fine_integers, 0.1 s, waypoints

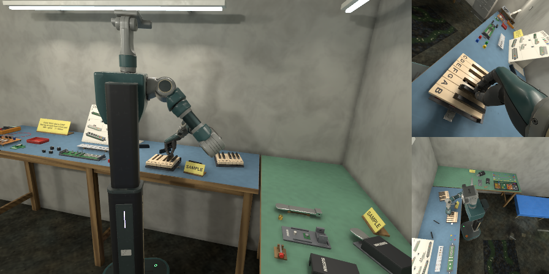R 296 -191 69, -1 0 -100, 33 94 0, 0, tips 15 43 124, 24 52 125, 6 51 125, -10 40 65, -21 39 58. Base. Camera -1089 -217 590, 95 -13 -28, -12 -99 5
29628,-19110,6924,-5272,-30905,-51,0,1519,4307,12388,2353,5170,12477,601,5071,12505,-983,4022,6456,-2129,3932,5810,0,0,0

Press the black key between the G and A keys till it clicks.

29574,-19050,6231,-5275,-30897,-57,0,1516,4735,12299,2354,5065,12479,604,4779,12413,-983,4021,6166,-2078,3932,5570,40,-18,10
